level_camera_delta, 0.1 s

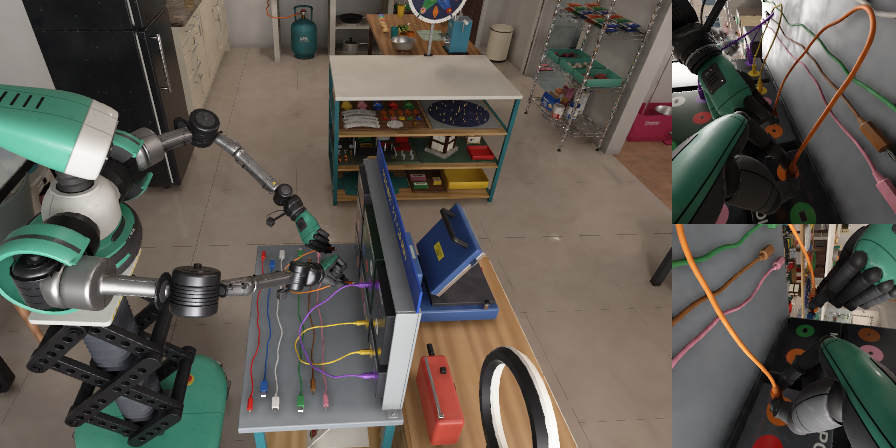R 46 992 960, 76 65 4, -4 0 100, 0, tips 15 38 124, 17 61 126, 7 45 62, -11 43 56, -22 42 51. L -8 975 1096, 76 65 5, -7 0 100, 2, tips 16 -34 124, 16 -58 126, 7 -45 63, -10 -43 56, -22 -42 51. Base. Camera 1840, 1 62 78, 100 -2 0

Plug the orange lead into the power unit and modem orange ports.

R500500500500500500500t504508498i500490497m500500500r500500500l501499500 L500500500500500500498t501491498i502510497m500500500r500501499l500500500 B500500500
